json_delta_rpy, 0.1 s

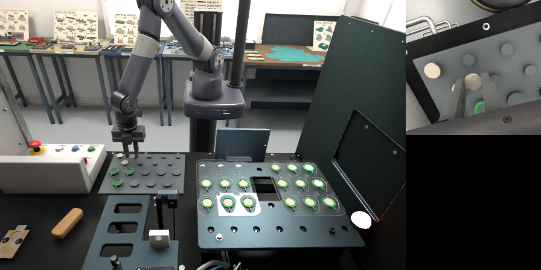R 391 -297 46, 0 0 -100, -2 100 0, 24. Base. Camera 1140 -66 646, -83 4 -56, 3 100 4

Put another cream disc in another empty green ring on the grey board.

{"arm": {"position": {"x": 16.7, "y": 0.6, "z": 0.4}, "grip": 0.20}}
